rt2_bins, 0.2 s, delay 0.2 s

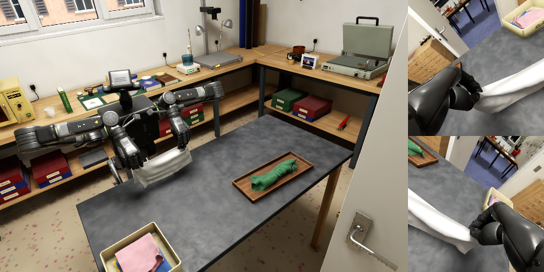R 434 -122 168, 3 9 -100, 100 0 3, 0, tips 17 44 124, 23 53 126, 3 48 125, -12 47 121, -27 49 109. L 432 86 168, 3 -8 -100, -100 -1 -3, 0, tips 12 -47 121, 22 -55 126, 5 -57 126, -12 -49 121, -28 -50 109. Base. Camera 1292 -344 823, -70 47 -54, 59 80 -8

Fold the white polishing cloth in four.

0 127 128 126 127 128 128 255 128 128 128 128 128 128 128 128 128 128 128 128 128 128 128 128 128 126 128 128 128 255 128 128 128 128 128 128 128 128 128 128 128 128 128 128 128 128 128 128
